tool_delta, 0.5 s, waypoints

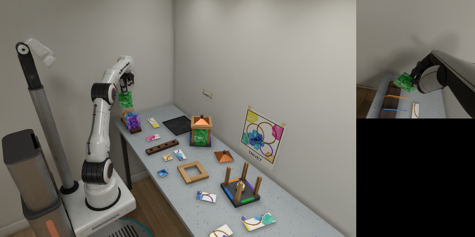R -384 648 1474, 0 100 0, -28 0 96, 0, tips 21 57 176, 34 76 178, 9 76 178, -14 58 81, -31 59 73. Base. Camera 903, 1 51 86, 100 -2 0

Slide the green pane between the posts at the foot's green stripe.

R453413420500499541500t501513496i498494498m499493497r499503498l500501498 B500500500
